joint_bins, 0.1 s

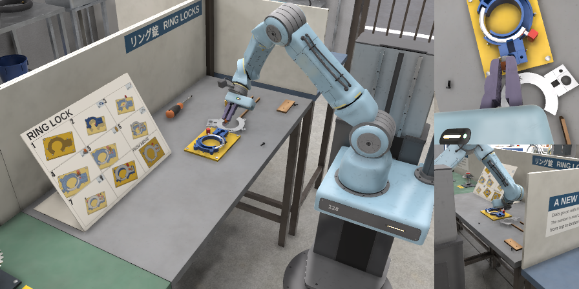R joints 88 43 -29 106 40 93 2, 46 -491 922, 75 -7 -66, -10 -99 -1, 7. Torso joints 497. Camera 1214 113 1679, -73 -40 -55, -48 88 0

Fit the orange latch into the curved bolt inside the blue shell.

127 130 130 126 129 128 127 1 128
